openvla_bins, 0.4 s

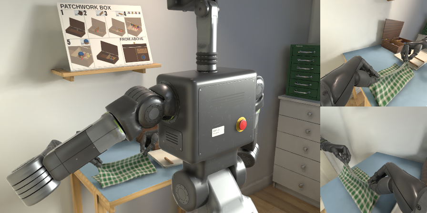R -74 202 1271, -44 85 -30, -83 -24 51, 0, tips 14 40 125, 25 48 125, 5 48 126, -10 43 56, -22 42 51. L -253 231 1167, 66 61 44, 26 36 -90, 0, tips 12 -40 125, 23 -46 124, 2 -48 126, -10 -43 56, -22 -42 51. Base. Camera 604, -2 -97 -26

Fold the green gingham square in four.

122 137 142 109 133 116 0 128 128 128 128 128 128 128 128 128 128 128 128 128 128 128 121 137 142 110 130 115 0 128 128 128 128 128 128 128 128 128 128 128 128 128 128 128 128 128 128
